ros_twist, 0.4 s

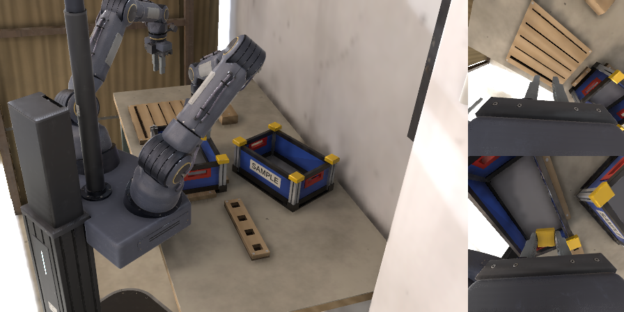R 398 -2 167, 0 -1 -100, 64 -77 0, 35. L 561 399 223, 0 0 -100, -1 -100 0, 26. Base. Camera -705 -1095 1086, 64 55 -54, 67 -74 4

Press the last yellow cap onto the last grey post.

right_twist: {linear: {x: -0.013, y: 0.244, z: 0.003}, angular: {x: 0.00, y: -0.01, z: 0.38}}
right_gripper: {position: 0.026}
left_twist: {linear: {x: 0.000, y: 0.000, z: 0.000}, angular: {x: 0.00, y: 0.00, z: 0.00}}
left_gripper: {position: 0.026}
cmd_vel: {linear: {x: 0.000, y: 0.000}, angular: {z: 0.000}}
